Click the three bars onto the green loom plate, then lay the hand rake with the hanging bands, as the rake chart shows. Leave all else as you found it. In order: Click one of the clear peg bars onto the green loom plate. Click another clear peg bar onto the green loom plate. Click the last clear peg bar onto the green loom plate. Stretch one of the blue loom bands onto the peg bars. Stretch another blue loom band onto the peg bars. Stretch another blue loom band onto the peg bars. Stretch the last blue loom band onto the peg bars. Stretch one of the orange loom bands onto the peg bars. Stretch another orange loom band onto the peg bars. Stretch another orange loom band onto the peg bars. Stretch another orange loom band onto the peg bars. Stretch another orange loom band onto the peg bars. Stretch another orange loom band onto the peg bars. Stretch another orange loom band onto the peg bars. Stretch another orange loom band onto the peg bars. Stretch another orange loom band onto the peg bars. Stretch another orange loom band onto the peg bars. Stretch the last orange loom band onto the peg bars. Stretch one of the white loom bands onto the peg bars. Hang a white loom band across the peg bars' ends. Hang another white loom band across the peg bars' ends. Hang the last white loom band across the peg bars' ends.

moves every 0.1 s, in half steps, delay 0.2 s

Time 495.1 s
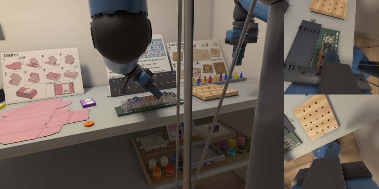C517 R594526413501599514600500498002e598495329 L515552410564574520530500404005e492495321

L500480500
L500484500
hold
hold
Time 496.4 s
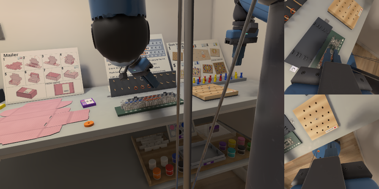C517 R594526413501599514600500498002e598495329 L512542416557579522557482420011e491495325

L475496534473436497500
L475496534475436496500
L473498533475434496500
L472498531478432496500
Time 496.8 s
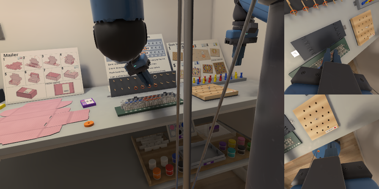C517 R594526413501599514600500498002e598495329 L505542426544586527588465468011e490495331

L473496530482432495500
L475496529483432494500
L475496526486432494500
L475496526486432494500
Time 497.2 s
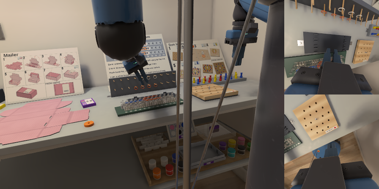C517 R594526413501599514600500498002e598495329 L499541433532590531590461521011e490495335

L475496526489432491500
L475496526492432491500
L476496525495430491500
L479496525498430491500
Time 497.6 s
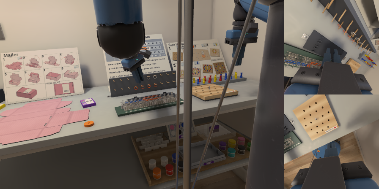C517 R594526413501599514600500498002e598495329 L495540438520592534568461562011e490494339

L481496523500432489500
L479496522503432489500
L481502523503436489500
L485510525505444490500
